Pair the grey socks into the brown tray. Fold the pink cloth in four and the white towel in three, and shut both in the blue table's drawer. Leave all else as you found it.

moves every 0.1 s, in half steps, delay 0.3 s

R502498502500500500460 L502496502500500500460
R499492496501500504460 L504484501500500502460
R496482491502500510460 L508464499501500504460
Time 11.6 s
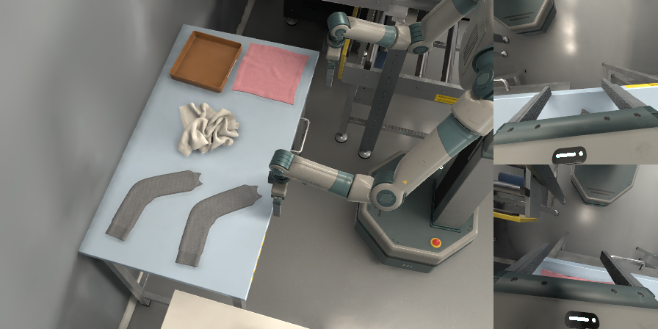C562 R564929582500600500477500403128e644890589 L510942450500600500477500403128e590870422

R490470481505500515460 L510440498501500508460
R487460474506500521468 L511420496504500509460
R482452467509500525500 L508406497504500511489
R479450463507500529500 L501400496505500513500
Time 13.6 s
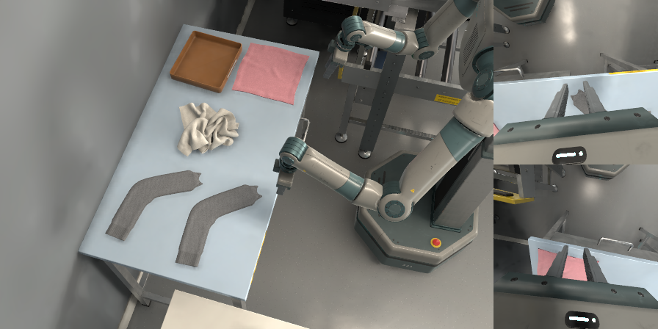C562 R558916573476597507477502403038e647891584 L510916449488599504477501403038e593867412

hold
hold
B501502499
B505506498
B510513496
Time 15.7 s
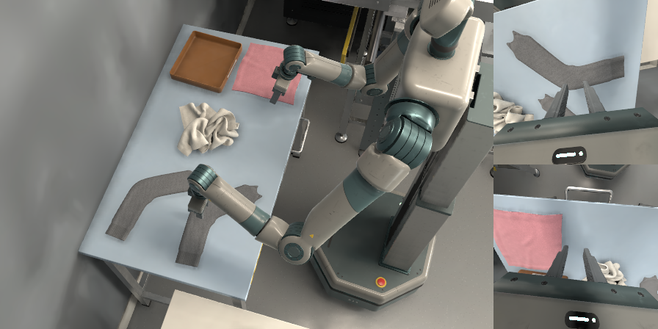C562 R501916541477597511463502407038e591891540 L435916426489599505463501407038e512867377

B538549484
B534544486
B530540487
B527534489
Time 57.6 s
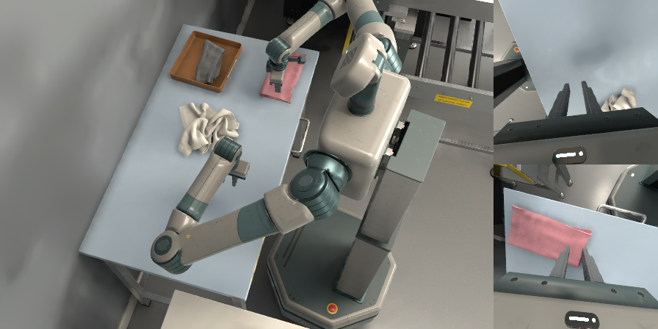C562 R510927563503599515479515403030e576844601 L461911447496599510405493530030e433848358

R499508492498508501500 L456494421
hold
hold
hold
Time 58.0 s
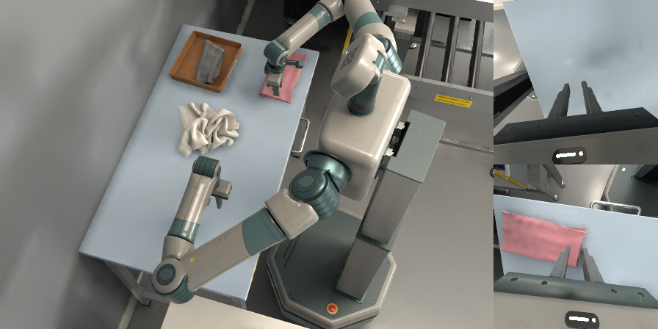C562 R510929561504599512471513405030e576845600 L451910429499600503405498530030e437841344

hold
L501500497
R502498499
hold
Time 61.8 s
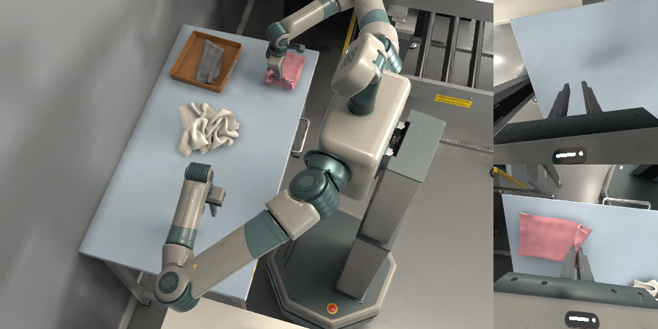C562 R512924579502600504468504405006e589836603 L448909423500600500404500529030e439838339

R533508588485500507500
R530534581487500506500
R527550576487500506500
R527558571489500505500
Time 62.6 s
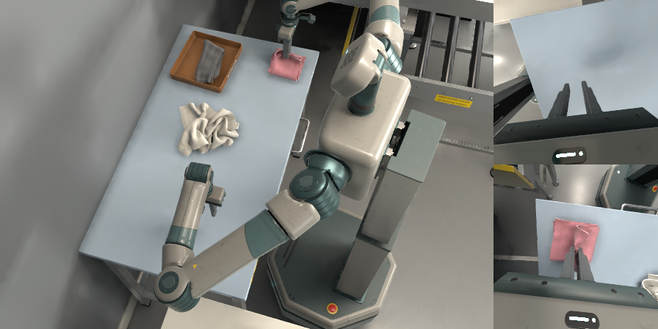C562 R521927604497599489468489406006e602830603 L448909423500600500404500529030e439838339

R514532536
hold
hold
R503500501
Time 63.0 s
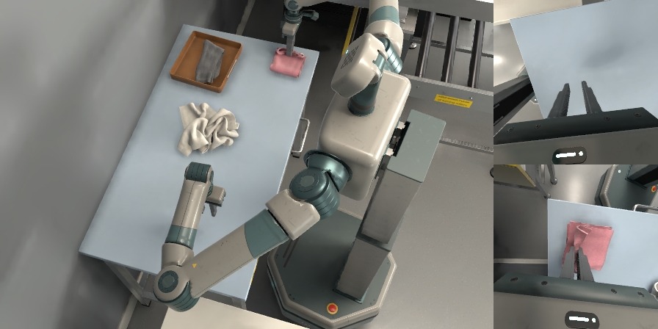C562 R524936613495599484468483407006e601832603 L448909423500600500404500529030e438837339

hold
hold
R501498497500500500538
R501498497
hold
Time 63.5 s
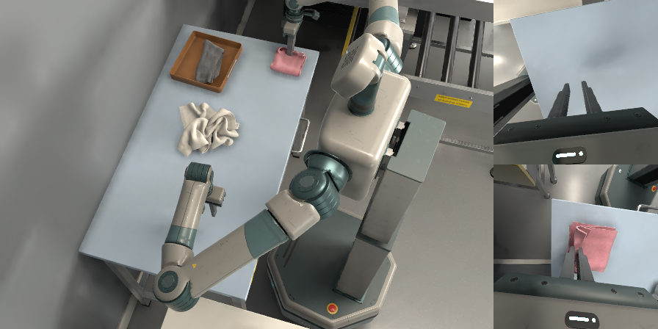C562 R524937614494598484468483407006e601832603 L448909423500600500404500529030e438837339

hold
hold
R498478496
R493446494
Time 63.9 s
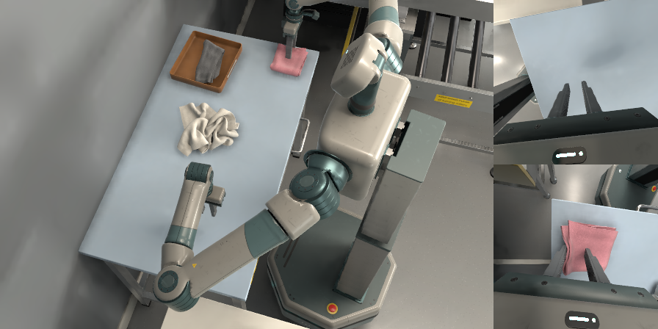C562 R524937614495598483468483407044e601832603 L448909423500600500404500529030e438837339

R478412486502502499500
R459388472
R429398453504504498500
R399426436504504498500
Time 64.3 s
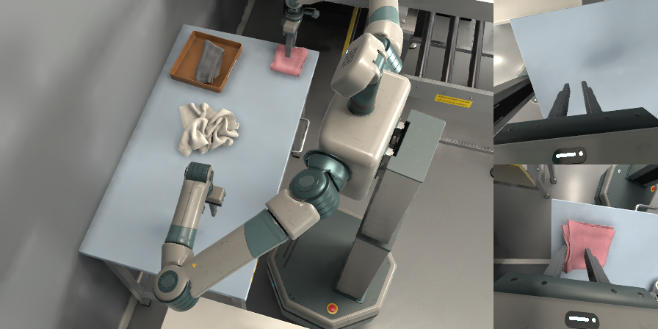C562 R523931614494599484467483407044e602830603 L448909423500600500404500529030e438837339

R375462422505506498500
R362484417505506498500e377536504
R359494414505506498500
R358496412505506498500
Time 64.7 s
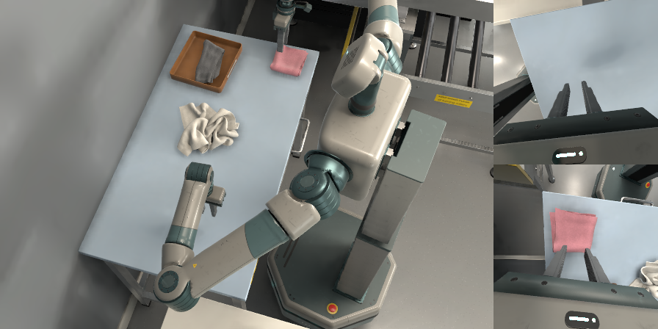C562 R510918606495599486465485407044e595830604 L448909423500600500404500529030e438837339

R357496410505506498500
R359496410505506498500
R358496412506506499500
R358498412506506499500
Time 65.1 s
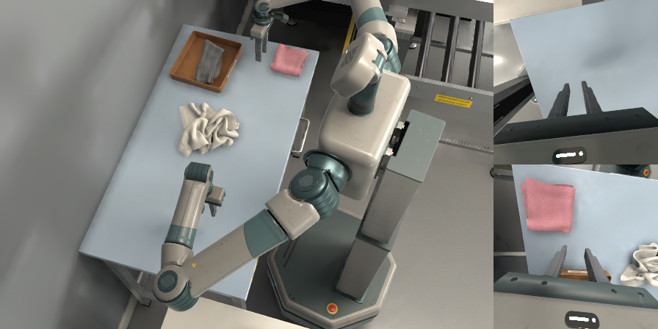C562 R488918593496599489462488408044e575836603 L447909423500600500404500529030e438837339

R358498412508506499500e342520450
R358498412506506499500e342516441
R358496412508506499500e340508431
R358496412506506499500
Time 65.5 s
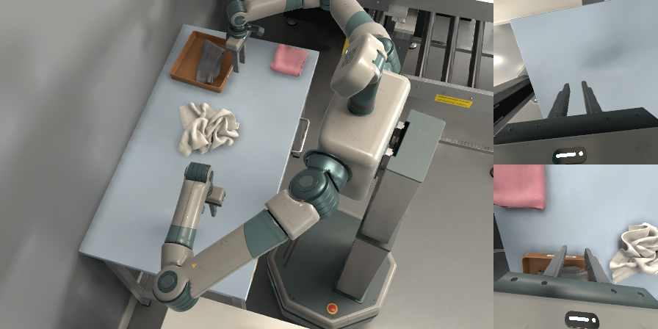C562 R466918580497600492459491409044e552841598 L447909423500600500404500529030e438837339

R358496412506506499500
R358498412506506499500
R363510414506506499500
R367528417506506499500
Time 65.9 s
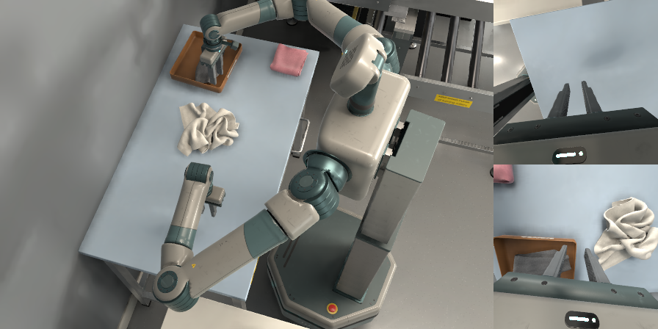C562 R444918566498600495456495410044e529842587 L447909423500600500404500529030e438837339

R387548428506506499500
R411562443506504499500
R442556464
R472538482504502500500
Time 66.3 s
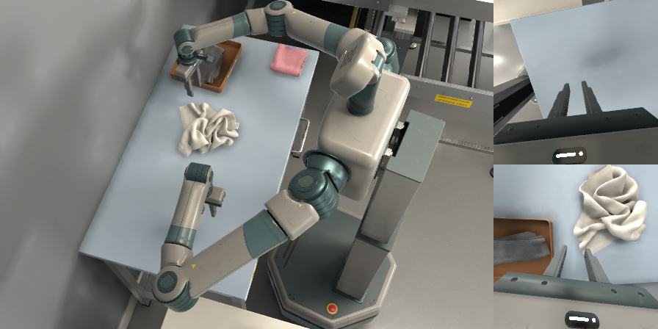C562 R423921554500600498453498412044e507843569 L447910423500600500404500529030e438837339

hold
hold
hold
hold
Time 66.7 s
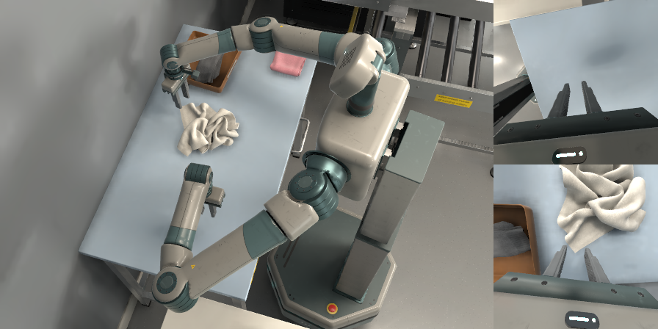C562 R416928549501600500452500412044e499846558 L447910423500600500404500529030e438837339

R502502499
R500522500
R500544500
R500556500e487522466
R500558500e486520464
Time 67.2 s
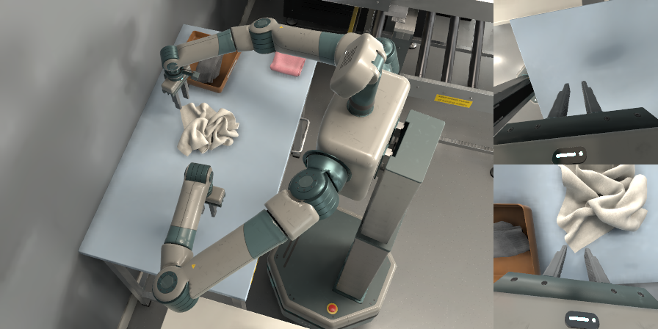C562 R416929549500600500452501413044e499846558 L447910423500600500404500529030e439837339

R503552501
R503546501
R504532500
hold
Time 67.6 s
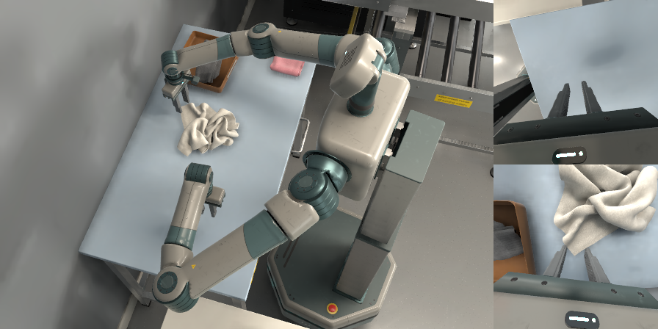C562 R415937549501600500452500413044e498849554 L447910423500600500404500529030e438837339

R503508501501498502500
hold
hold
R504508500500500500500
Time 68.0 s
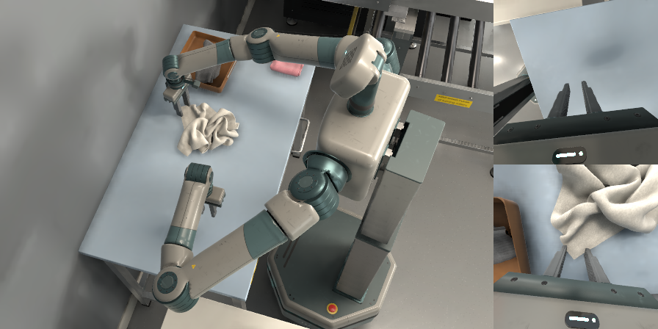C562 R415941549500600500452500413044e497851552 L448909423500600500404500529030e438837339

R504508500500500500490
R505508502500500500490
R505508502500500500490
R505508502500500500490
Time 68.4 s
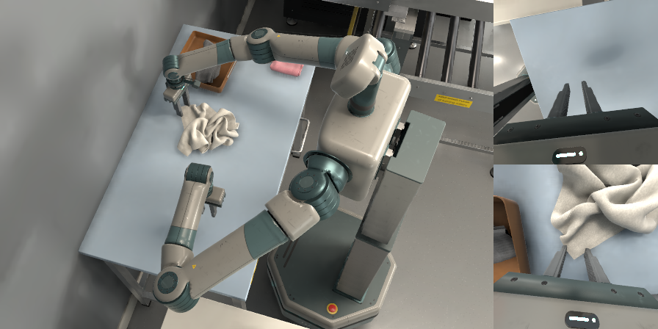C562 R415941549500600500452500412042e497851551 L448910423500600500404500529030e438837339

R505508502500500500490
R505508502500500500490
R504508500500500500492
R504508500500500500492
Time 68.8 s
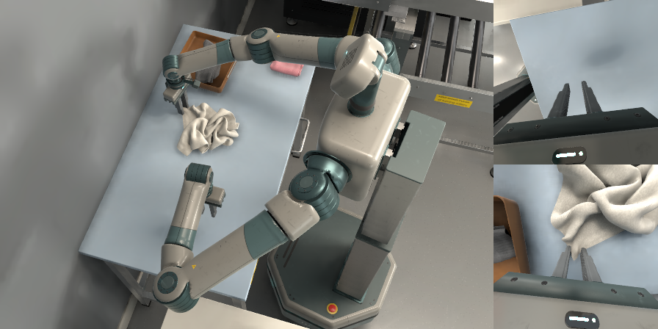C562 R415941549500600500452500412015e497851551 L447910423500600500404500529030e438837339

hold
hold
hold
hold
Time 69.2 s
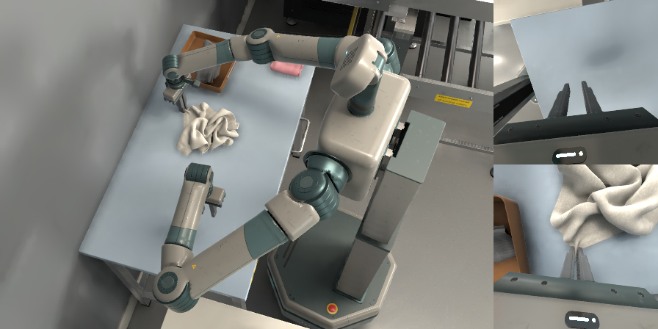C562 R415941549501600500452500412006e497851551 L448909423500600500404500529030e438837339

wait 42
R506504499501502502500
R508482492501504502500
R510452483500506504500
R512408468499510507500
R515368460498514510500
R517342451497518512500e528444568
R519330445494520511500e522434560
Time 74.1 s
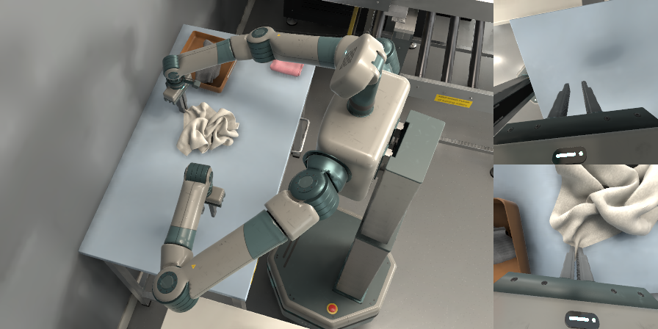C562 R415938547500600500451500413006e500850556 L447910423500600500404500529030e438837339

R519324444494520511500e513428549
R520322441494520511500e508430538
R520322441494520511500e501430528
R521320438494522511500e498428521
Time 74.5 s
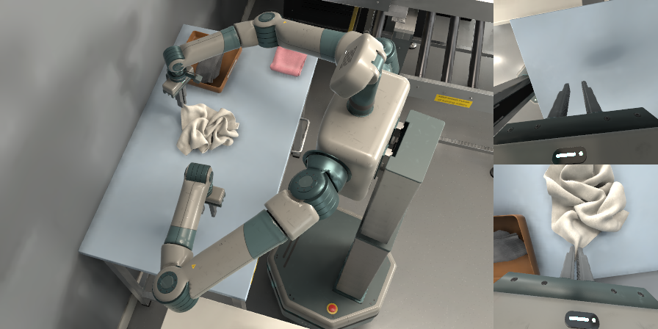C562 R417919541493600500444496417006e503843565 L448909423500600500404500529030e438837339

R523322433492524512500e492428512
R524324426490526513500e490426507
R525330419489528514500
R527332413489528514500
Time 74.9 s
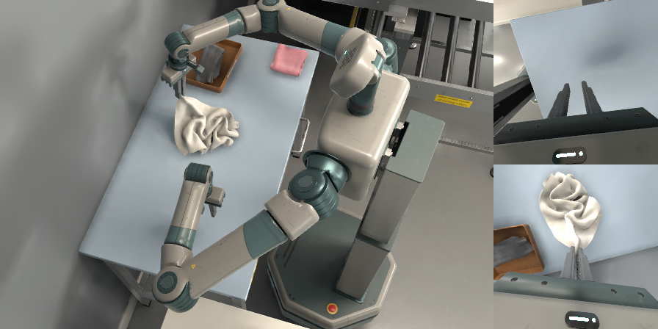C562 R419892532487599498436490424006e505832571 L447910423500600500404500529030e438837339

R528336406487530515500
R529338404485530515500
R530340401485532515500
R530342401485532515500e473416468
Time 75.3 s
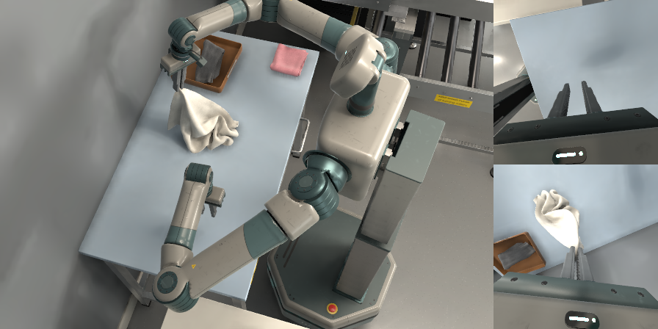C562 R423863519478597496426480436006e503819571 L447910423500600500404500529030e438837339

R530342401485532515500e479386468
R529342399483532516500e481380462
R530342401484532518500
R532342400484532518500e484378446
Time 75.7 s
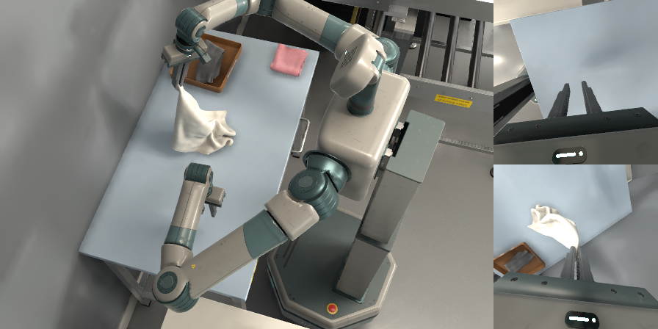C562 R426842506470595493419471449006e500811568 L447910423500600500404500529030e438837339

R531342403486532517500e494368443
R533352411485532515500e501370443
R535398451486532508500
R538454503489530500500
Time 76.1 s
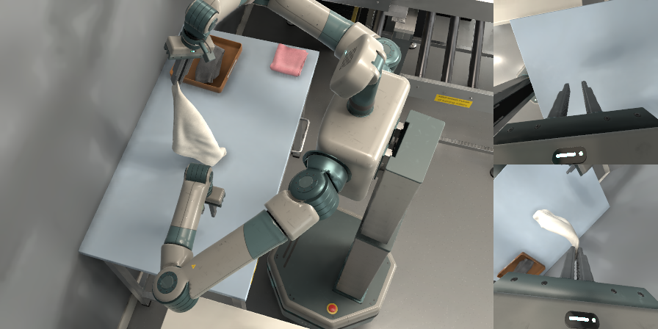C562 R431815488458591492415458468006e496787560 L447909423500600500404500529030e438837339

R540510555493528494500e533490540
R538546586495524489500e546504565
R537566602496522486500e550518574
R539574603497522484500
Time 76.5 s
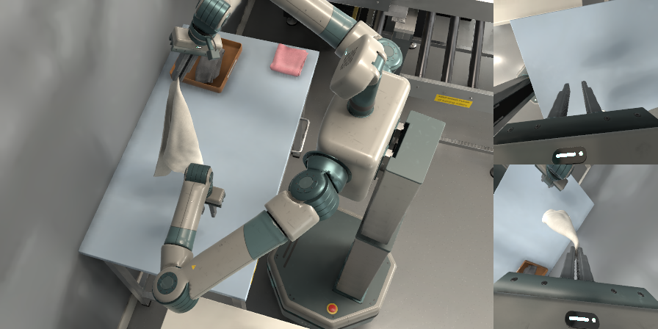C562 R435800480453588494413453483006e497776556 L447909423500600500404500529030e438837339

R539576603497520484500
R539576601500522485500
R538576604500520485500
R538578606500520485500
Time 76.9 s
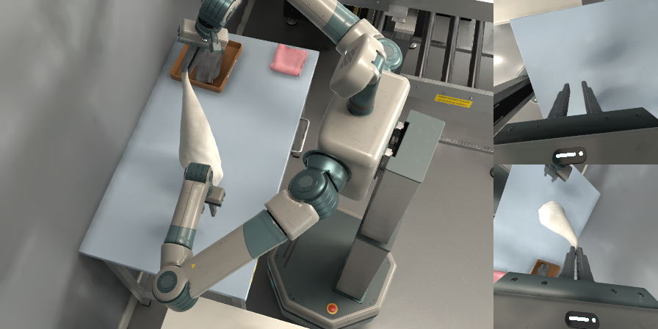C562 R440808494458591497409458495006e505777566 L447909423500600500404500529030e438837339

R539578607499522483500
R538578606497522484500
R539576603497522484500
R539576601498520486500
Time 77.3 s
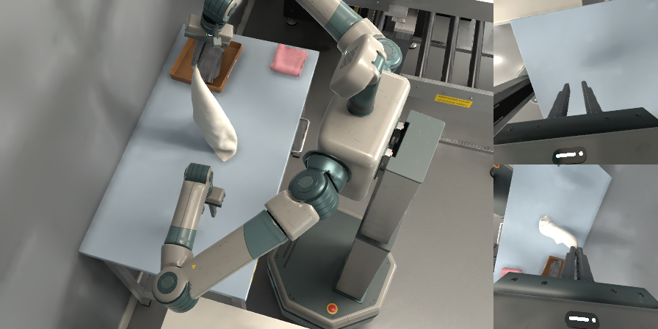C562 R446822511466594501406466507006e514787579 L447910423500600500404500529030e438837339

R539576603500520485500
R537574602500520485500e557544545
R534566590500518485500e552536538
R529556575499516487500
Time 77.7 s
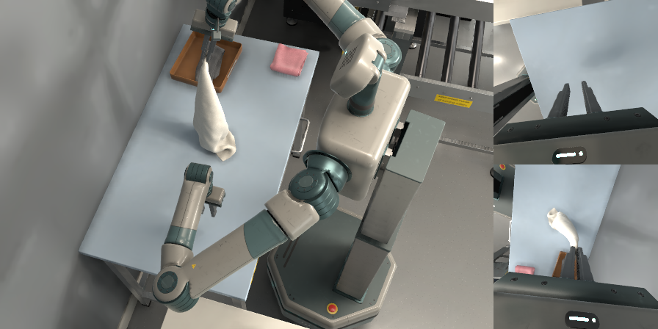C562 R451834527475597503405474518006e522795587 L447910423500600500404500529030e438837339

R520536550
hold
hold
R503500503502502499500
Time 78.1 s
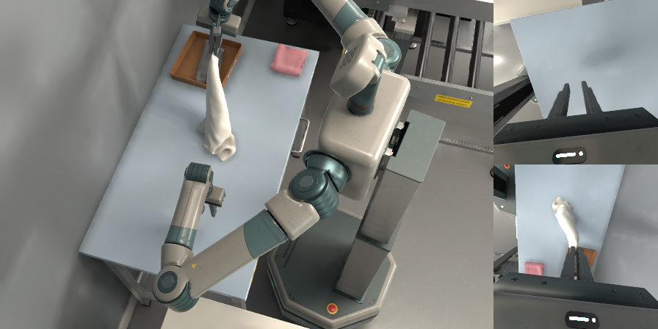C562 R456844541482598504405482527006e530800592 L447909423500600500404500529030e438837339

hold
hold
hold
hold
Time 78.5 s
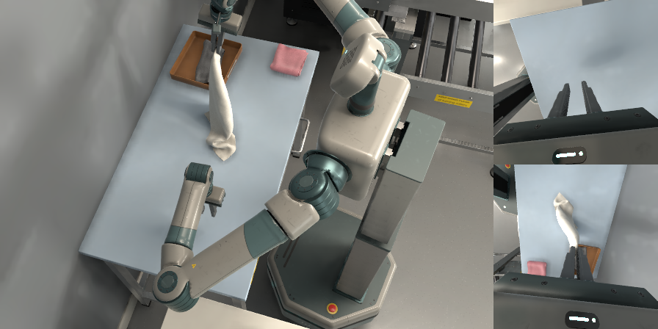C562 R456846543484599505406483529005e530801593 L447909423500600500404500529030e438837339

R504498498
hold
hold
hold
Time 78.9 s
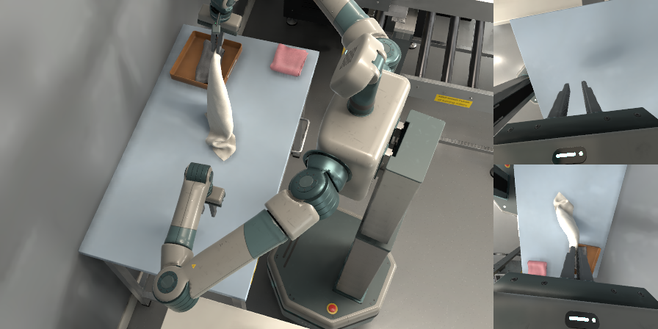C562 R456846543484599505406483529005e530801593 L447910423500600500404500529030e438837339

hold
hold
hold
hold
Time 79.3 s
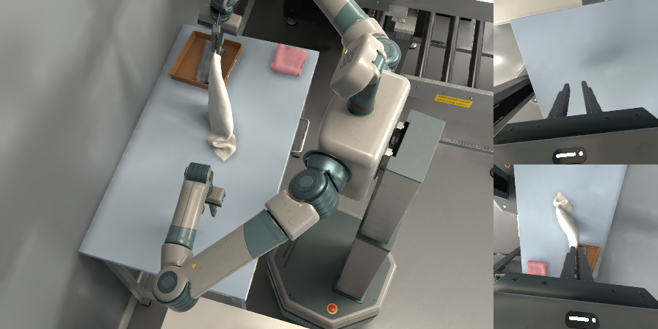C562 R456846543484599505406483529005e530801593 L447909423500600500404500529030e438837339

hold
hold
hold
hold
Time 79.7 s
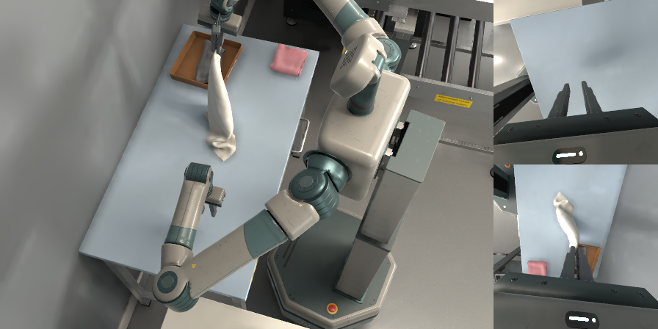C562 R456846543484599505406483529005e530801593 L447909423500600500404500529030e438837339

hold
hold
hold
hold
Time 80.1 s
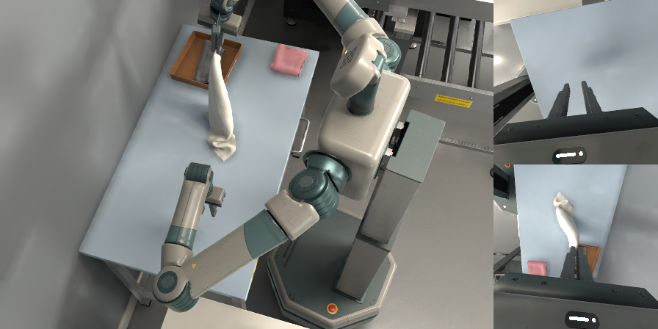C562 R456846543484599505406483529005e530801593 L447909423500600500404500529030e438837339

hold
hold
hold
hold
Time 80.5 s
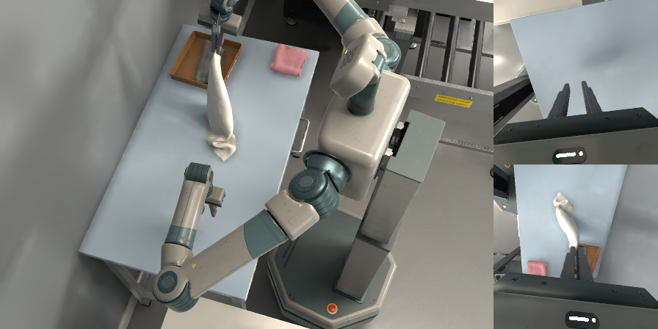C562 R456846543484599505406483529005e530801593 L447909423500600500404500529030e438837339

hold
hold
hold
hold
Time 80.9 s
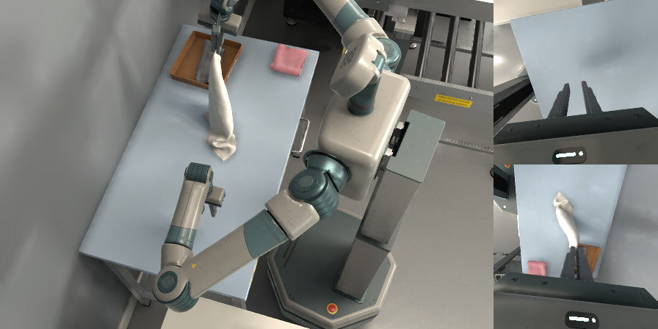C562 R456846543484599505406483529005e530801593 L447909423500600500404500529030e438837339

hold
hold
hold
hold
